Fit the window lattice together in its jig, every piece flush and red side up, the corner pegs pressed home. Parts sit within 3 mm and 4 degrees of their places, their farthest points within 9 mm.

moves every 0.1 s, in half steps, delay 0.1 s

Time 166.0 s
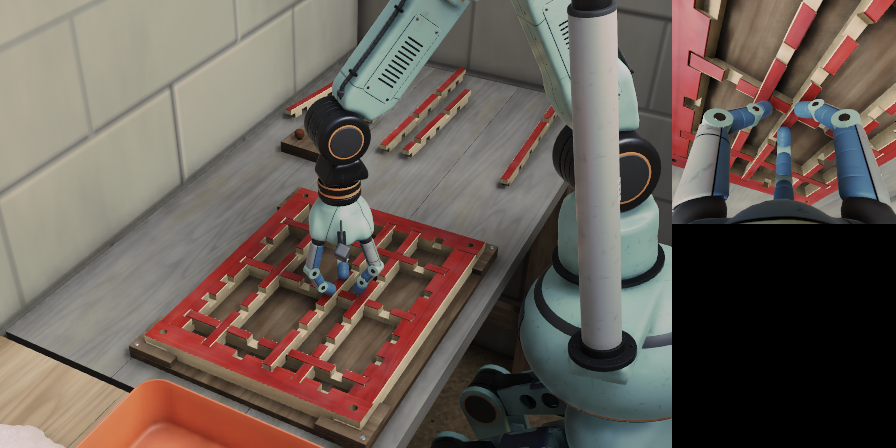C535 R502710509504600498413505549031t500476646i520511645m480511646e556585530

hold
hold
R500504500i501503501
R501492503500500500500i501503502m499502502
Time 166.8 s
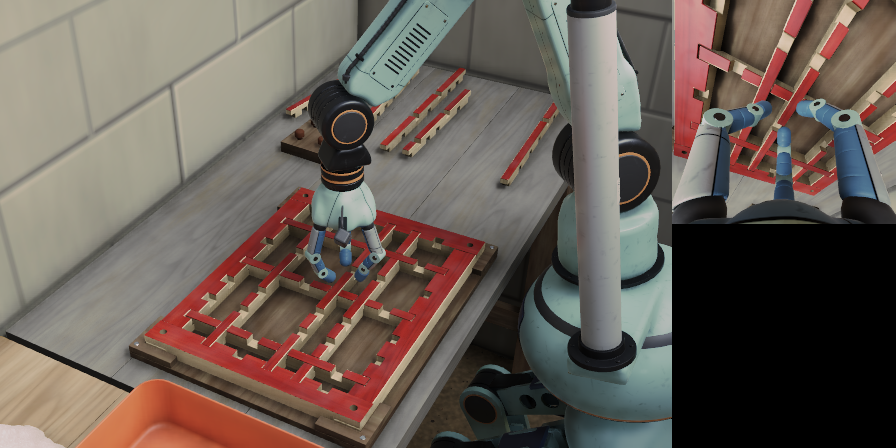C535 R503704512503600498416504555034t500475646i521513647m479513647e561583531

R521494560500538500500
R521498560500540500500
R521500557500538500500
R522500558503538499500
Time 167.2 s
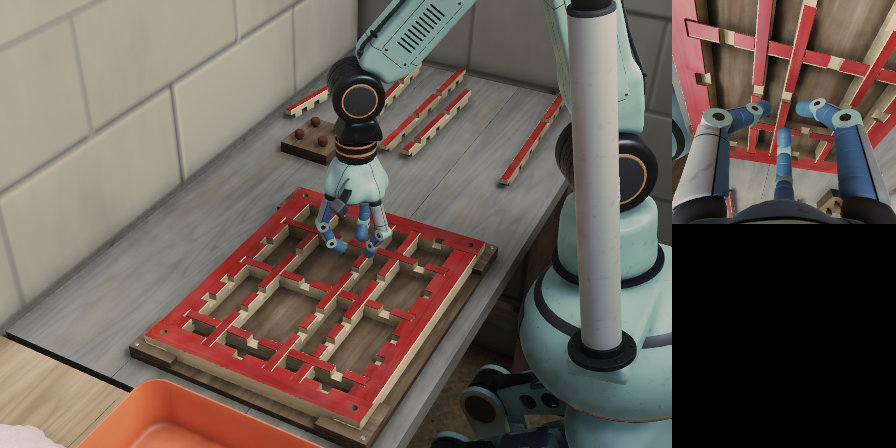C535 R508703525503600496435504576034t500475646i521512646m479513646e569581535

R521500557503538499500
R521500560502538501500
R521500560500540500500
R521500557501538498500
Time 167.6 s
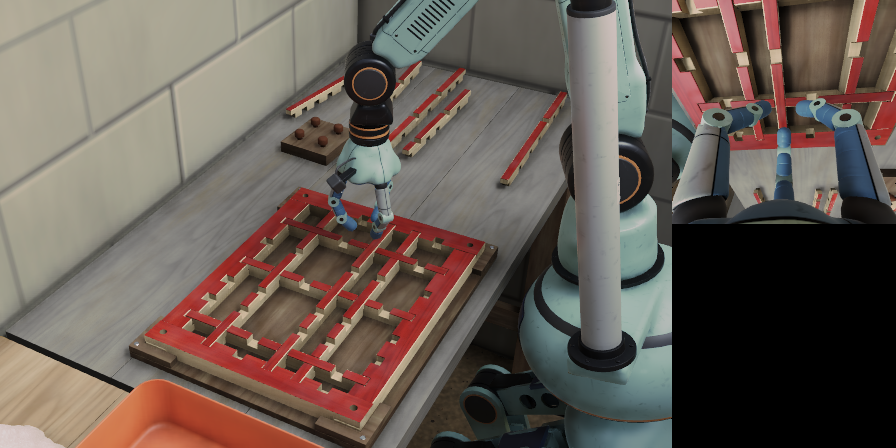C535 R513703538501600496460504591034t500475646i521512646m479513646e574579536

R521500557503538499500
R522500558502538501500
R522500558502538501500
R521500560503538499500
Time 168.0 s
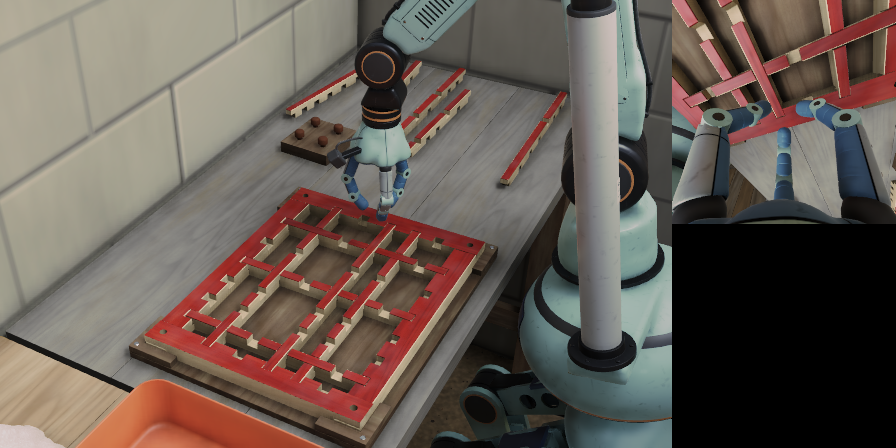C535 R517703548500600496484504599034t500475646i521512646m479513646e577579537

R520500559501538498500
R521500557501538498500
R522500558503538499500
R522500558503540499500
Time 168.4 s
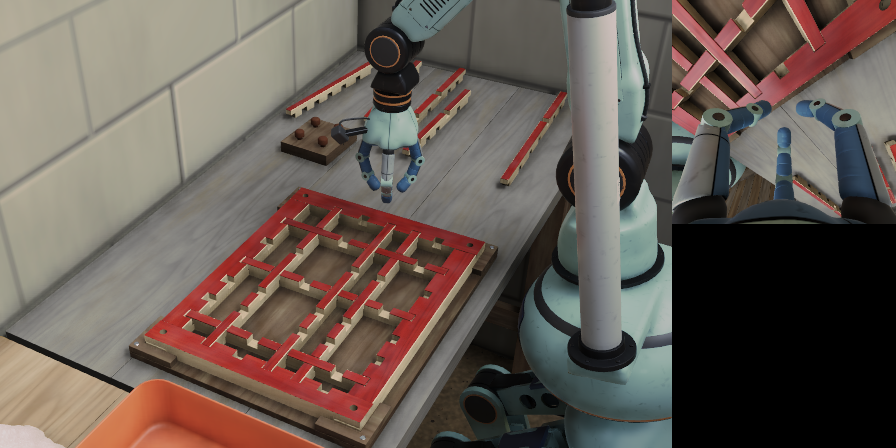C535 R523703563500600497517503599034t500475646i521512646m479513646e578579537

R522500558503540499500
R521500557502538501500
R521500557500538500500
R522500558501538498500
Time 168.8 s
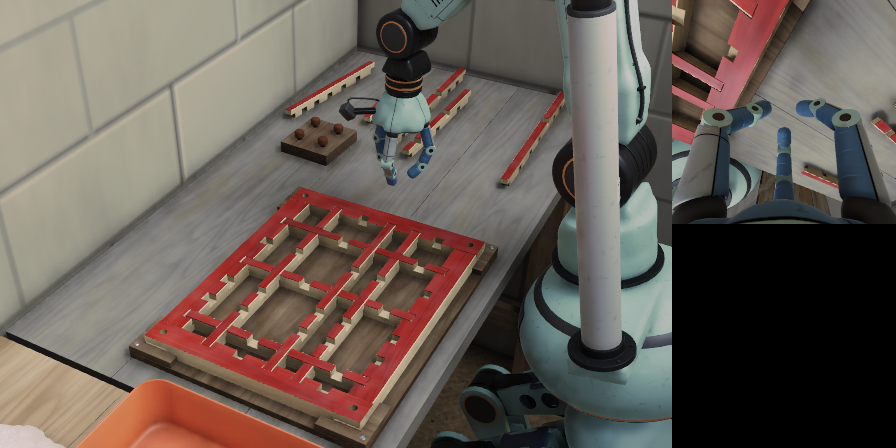C535 R527703575498600497545503589034t500475646i521512646m479513646e577579538

R521500560501538498500
R521500560503538499500
R521500560503538499500
R521502557501538498500
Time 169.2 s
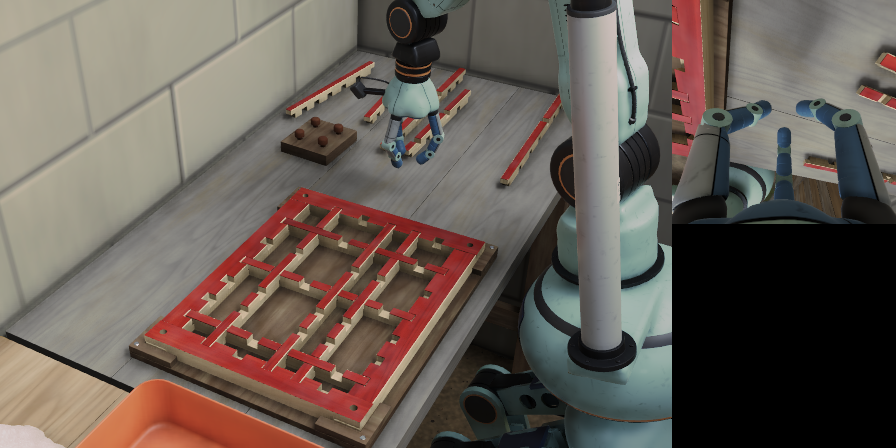C535 R532703588499600498569502573034t500475646i521512646m479513646e575580542

R521500557501538498500
R522500558503538499500
R521500557503538499500
R521500557501538498500
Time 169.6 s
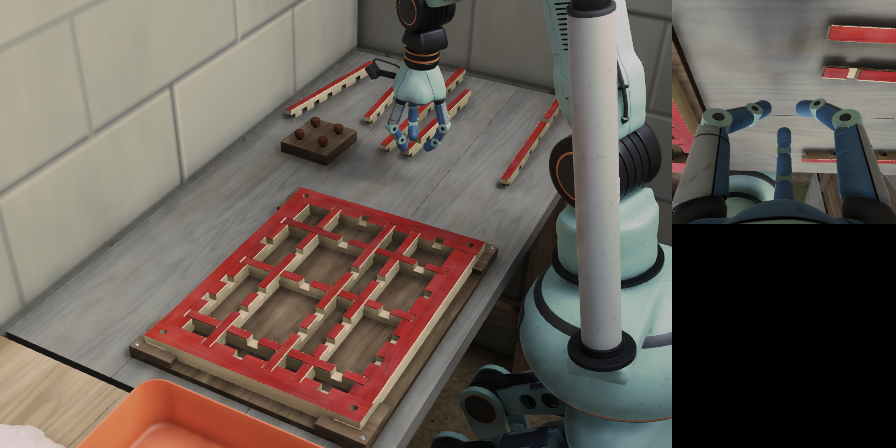C535 R537703601499600499587502550034t500475646i521512646m479513646e573581546

R521500557500538500500
R522500558500538500500
R522500558501538498500
R521500557501538498500
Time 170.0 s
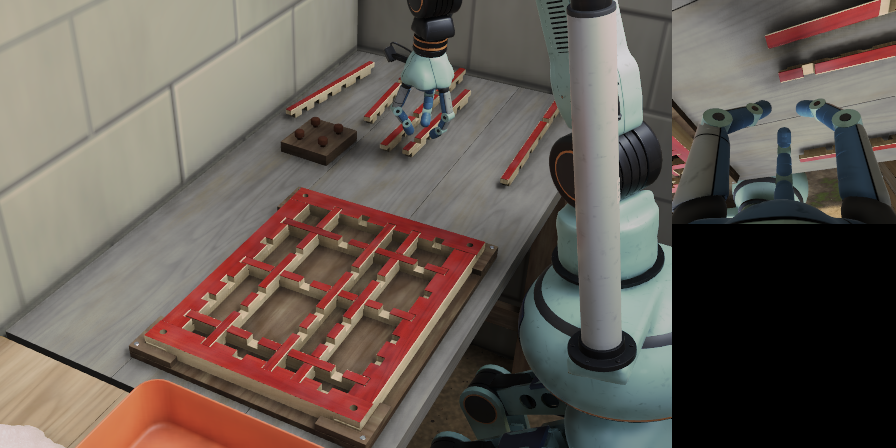C535 R542703613499600499597501523034t500475646i521512646m479513646e571584553

R521500557503538499500
R522500558501538498500
R522500558500540500500
R520500559500540500500
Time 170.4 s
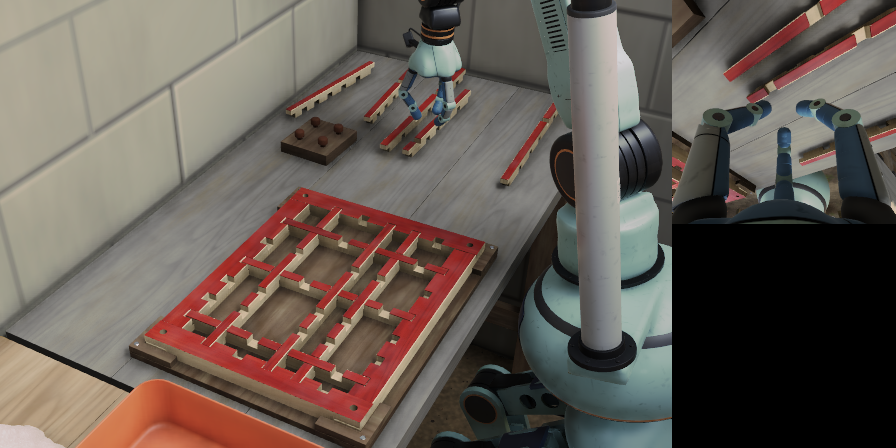C535 R547703626500600499600500494034t500475646i521512646m479513646e570586560

R521500557501538498500
R522502558501538498500
R522506558501538498500
R522512556500536500500
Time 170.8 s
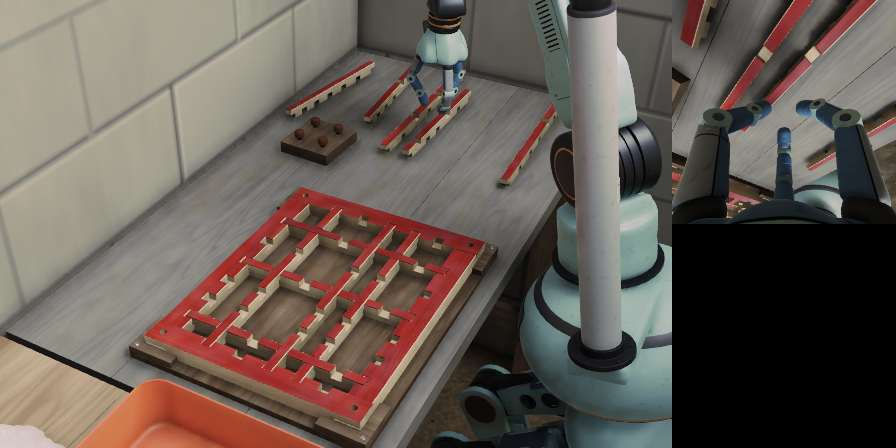C535 R551703637500600499595500468034t500475646i521512646m479513646e570590569

R514524540502528501500
R508534523503518499500
R502530508501510498500
R501516503
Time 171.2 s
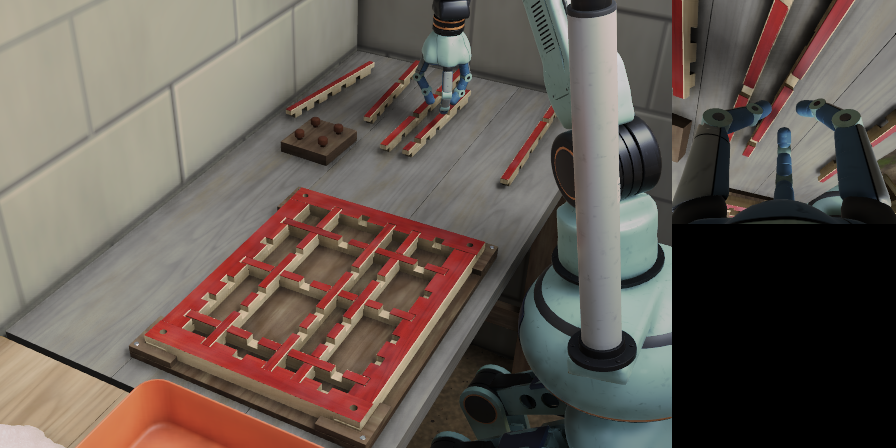C535 R554709646500600500585500448034t500475646i521512646m479513646e570595577

R500508500
R500504500
hold
hold
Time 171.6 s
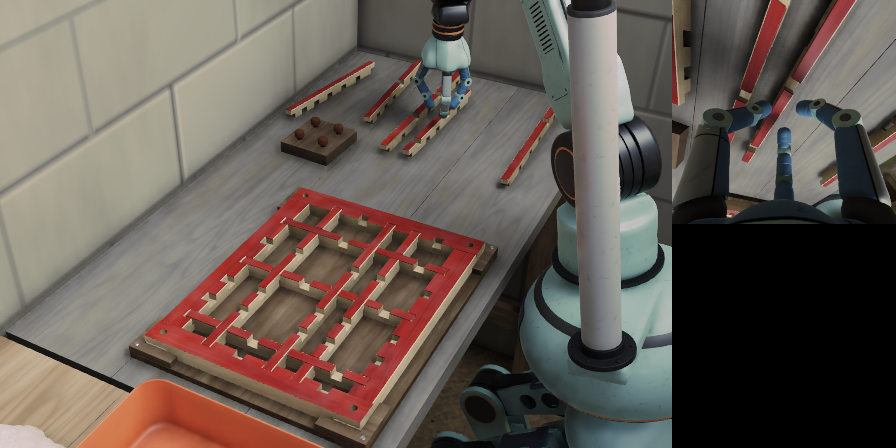C535 R554711646501600500585499447034t500475646i521512646m479513646e569596578

R500512500
R500524500
R500528500
R500526500
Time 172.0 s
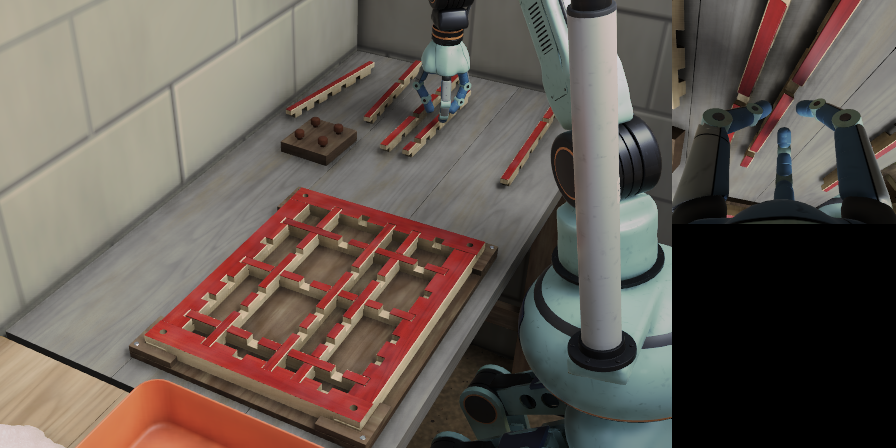C535 R554713647500600500585500447034t500475646i521512646m479513646e569597579

R500522500
R500516500
R500510500
hold
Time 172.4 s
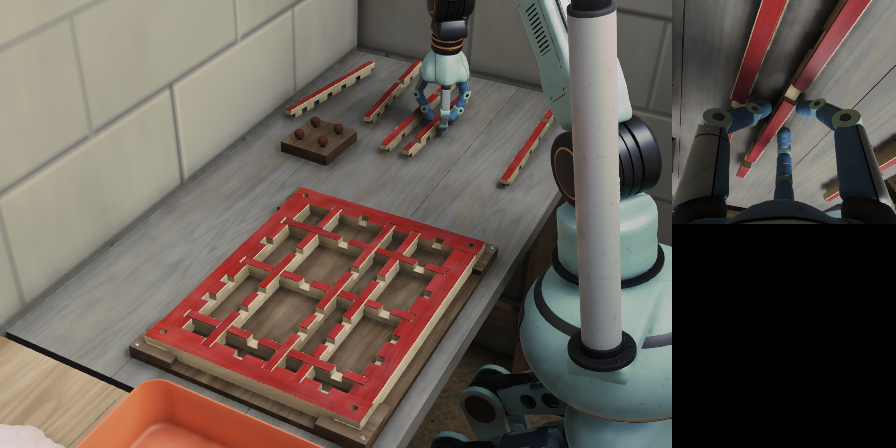C535 R554718646501600500585499447034t500475646i521512646m479513646e568599581

hold
hold
Rt500511500i490494500m510494500
hold
Rt500508500i493496500m507496500
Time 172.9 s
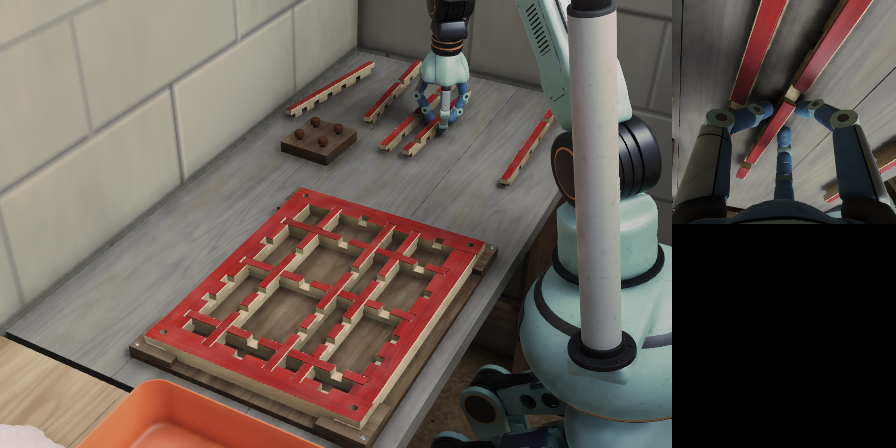C535 R554718646500600500585499447024t500480647i517510647m482510647e568599581

Rt500502498i497498497m503498497
Rt500505496i493495495m506495495
Ri494495495
Rt500508497i494495497m506495497
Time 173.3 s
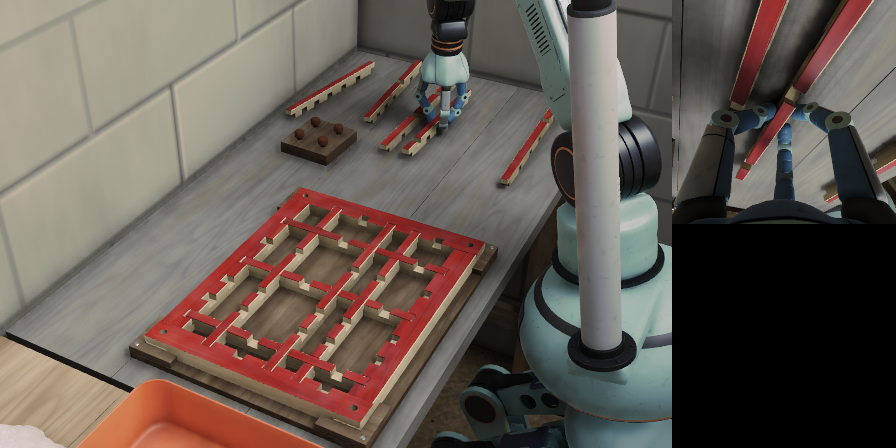C535 R554718647500600500585500447018t500481646i513509646m487509645e568599581

Rm504495498
Ri496495498
Rt500507497i494495497m506495497
hold
R500484500
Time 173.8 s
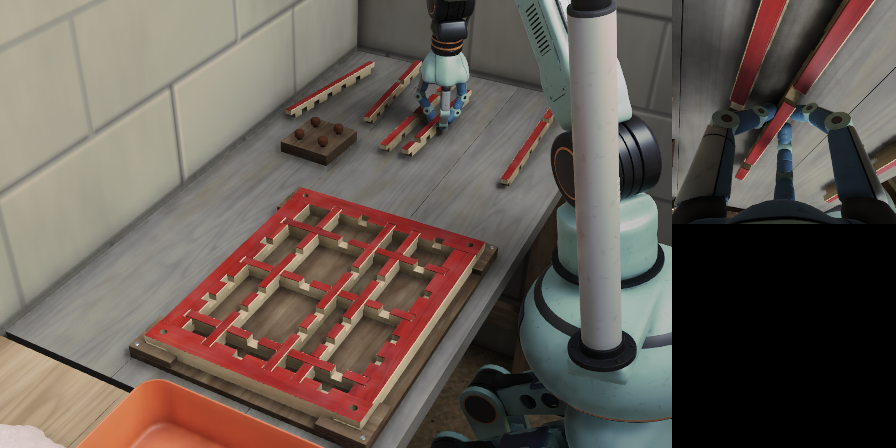C535 R554718646500600500585499447017t500482646i513509645m487509645e568599582

R500458500
R496434491500496500500
R490420474500492500500
R478432449499486502500
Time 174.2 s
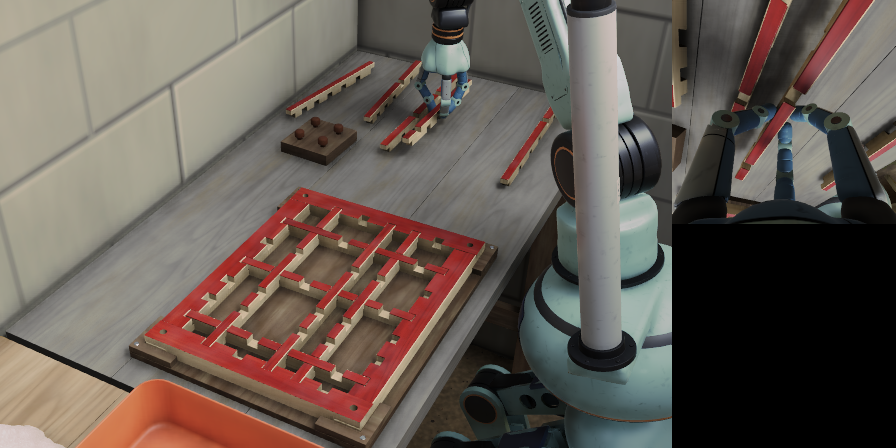C535 R554710646500600500586500448016t500482646i512509645m488509645e569596577

R465462423499478502500
R459488406500472500500
R455498399500472500500
R455500399499472502500
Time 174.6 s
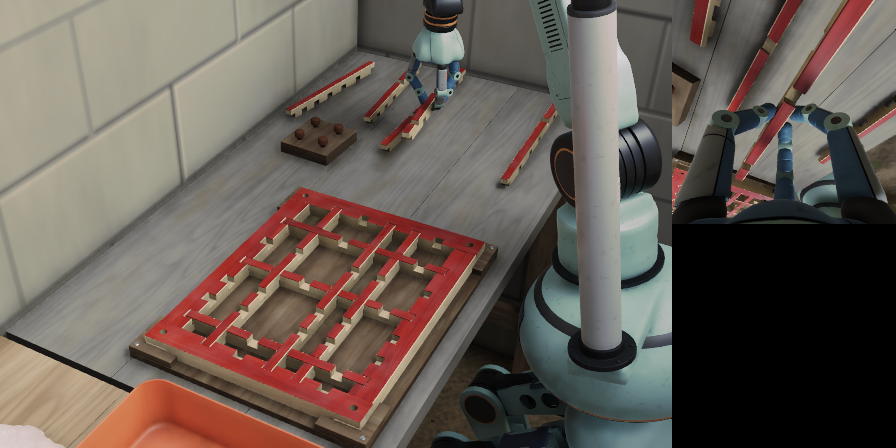C535 R547701631500600501592500462016t500482646i512509645m488509645e570588563

R456500402499470502500
R455500399499470502500
R455500399499470502500
R456500402499470502500
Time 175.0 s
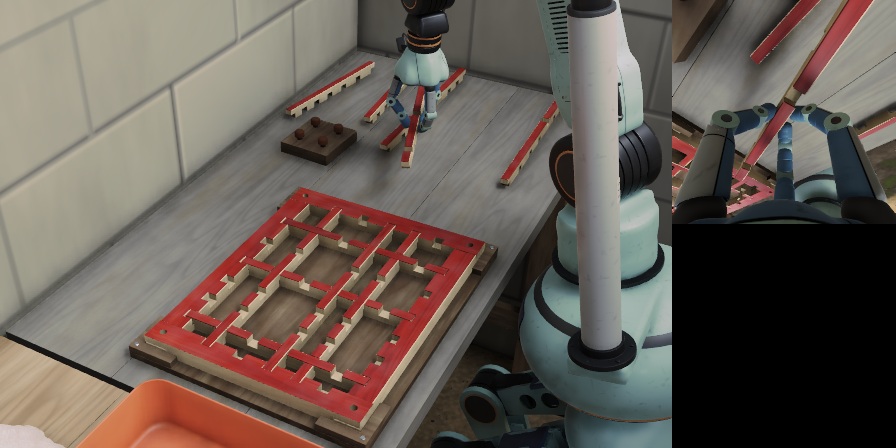C535 R537701609499600501599501483016t500482646i512509645m488509645e572583550

R457500400497472501500
R456500402497472501500
R454500401498470503500
R455500399498470503500
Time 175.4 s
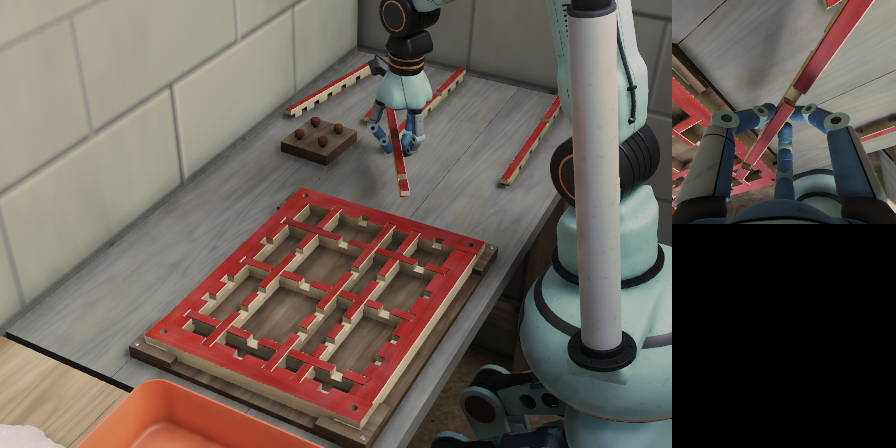C535 R528701588499600501600501505016t500482646i512509645m488509645e575580542

R455500399497472501500
R454500401497472501500
R454500401496470503500
R455500399496470503500
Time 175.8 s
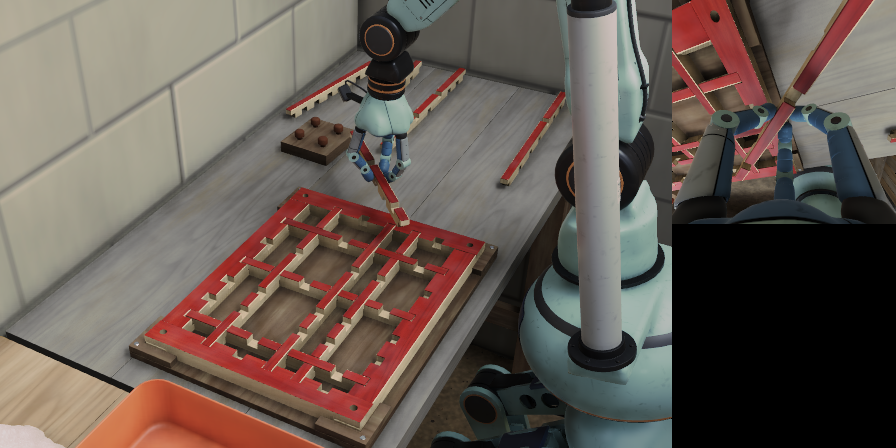C535 R518701566498600500596502527016t500482646i512509645m488509645e577579538

R454500398497470501500
R454500401497472501500
R455500399497472501500
R454500398496470503500
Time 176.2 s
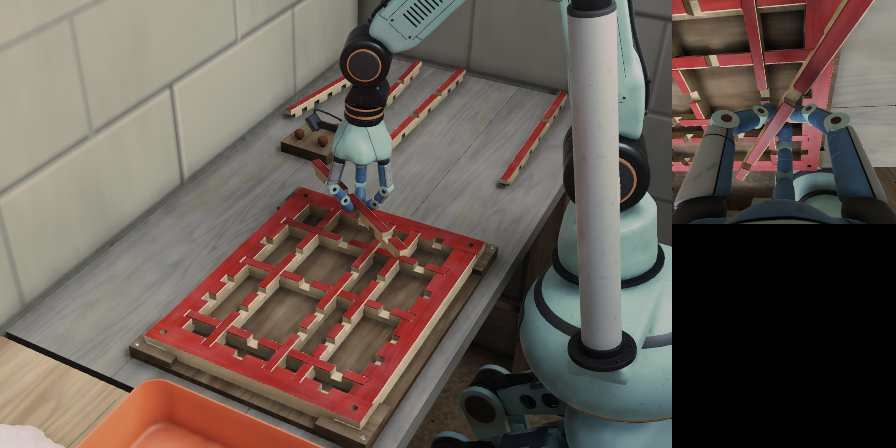C535 R508701545497600499588503548016t500482646i512509645m488509645e574579537

R454502398496470503500
R453500400497472501500
R453500400497470501500
R454500401497470501500
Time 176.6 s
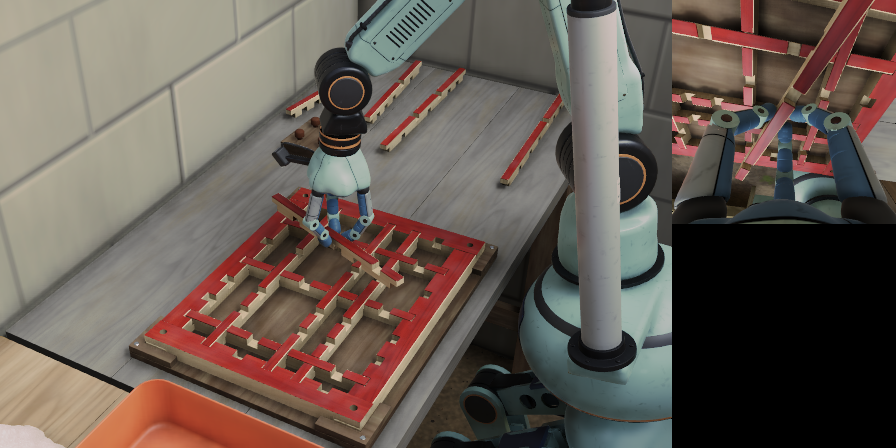C535 R498701523497600497575504566016t500482646i512509645m488509645e566582534

R455500399496472503500
R456502402496472503500
R459504410497474501500
R467512429497480501500
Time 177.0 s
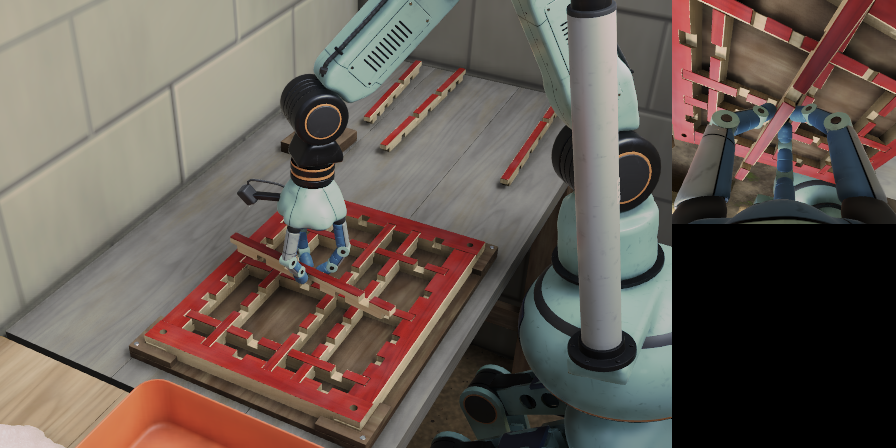C535 R489701502497600496559505581016t500482646i512509645m488509645e556585528

R476524452499486502500
R488526477
R495520493
R498510499
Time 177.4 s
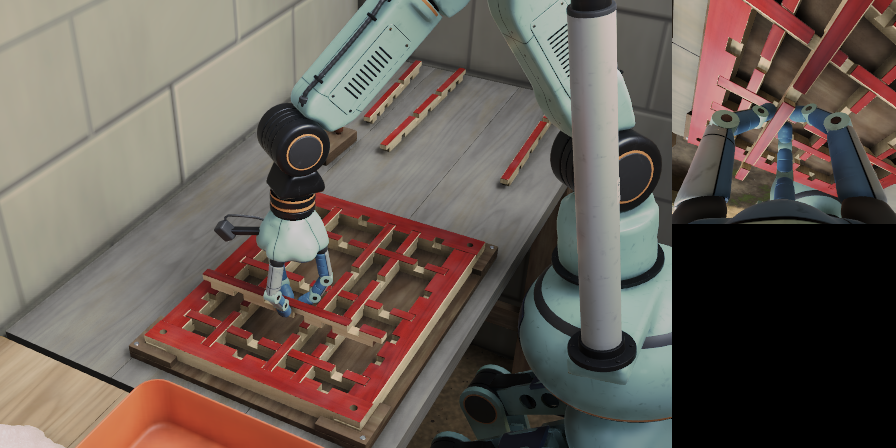C535 R484705491497600495549505587016t500482646i512509645m488509645e548589523

R500506500
hold
hold
hold
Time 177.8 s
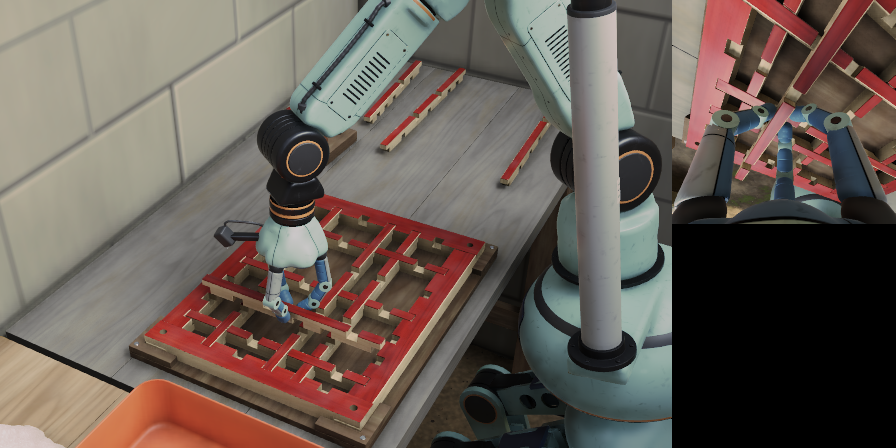C535 R483706490497600495549506587016t500482646i512509645m488509645e548590523

R499502502
R499508502
R500510500
R500512500499500502500
R500510500
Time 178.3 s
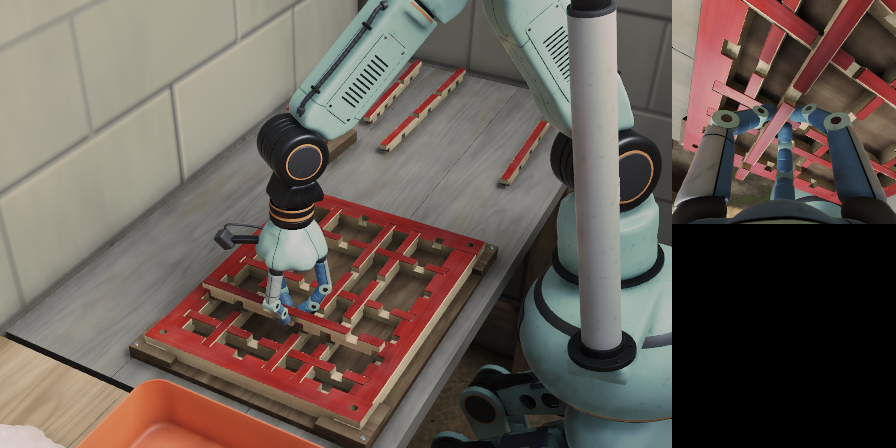C535 R483708491497600495550506587016t500482646i512509645m488509645e547590523

R500510500
R500510500
R500512500
R500510500
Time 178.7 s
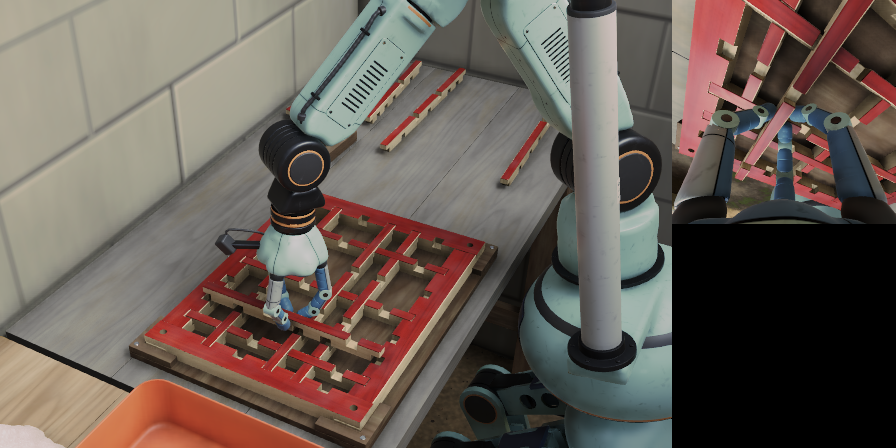C535 R483710491496600494549507587016t500482646i512508645m488508645e546591522

R500506500
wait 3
Rt500504498i499497499m501498499
Rt500499500i505501501m495501501
Rt500495500i509503501m491503501
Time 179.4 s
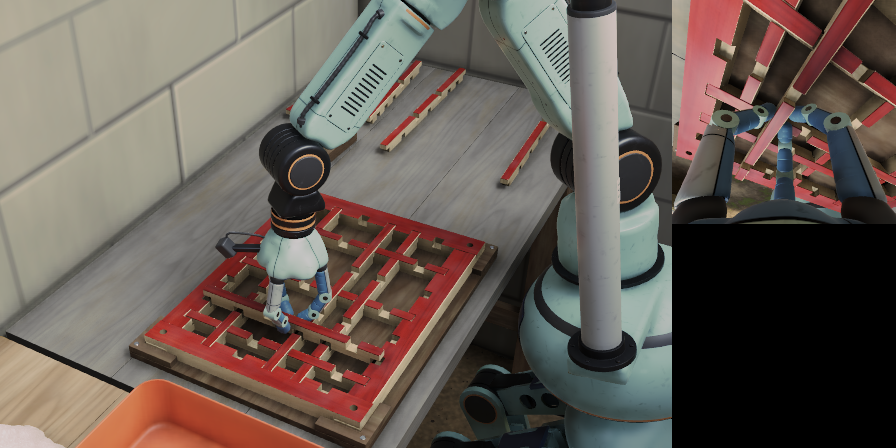C535 R483711491496600494549507587016t500481646i511508645m488508645e545591522

Ri509503501m491503501
Rt500496500i507503501m492503502
Rt500499500i503501501m493503502
R500498500
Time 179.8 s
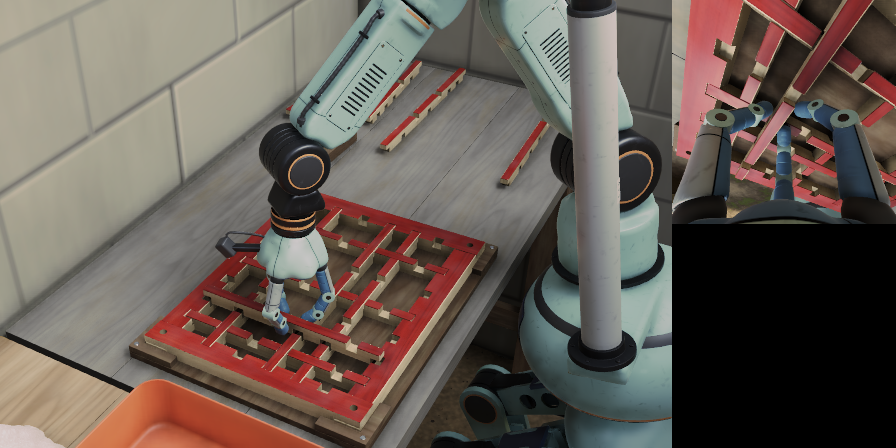C535 R483711491496600494549507587028t500477646i519511646m482510645e545591522

R500494500m494503502
R500486500i499500500
R500480500501500498500m501500500
R497480494m503499499
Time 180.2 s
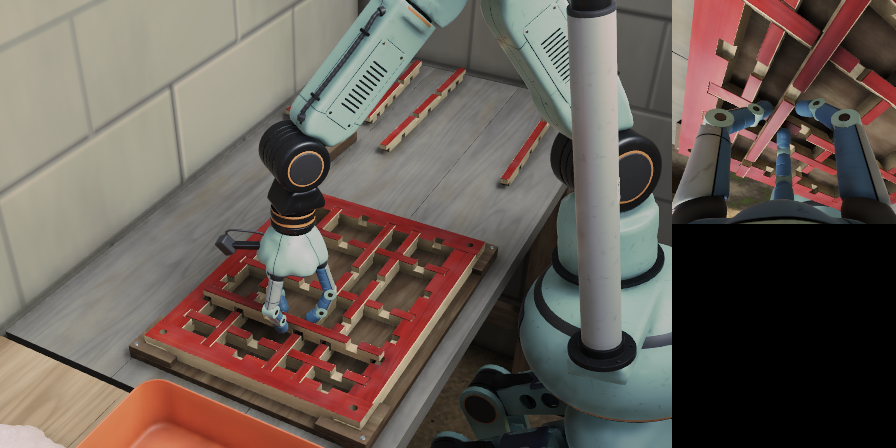C535 R483710491496600494549507587034t500476646i521512647m476513647e546591522

R493482487504500497500
R490490481
R490498481501500498500
R495502488
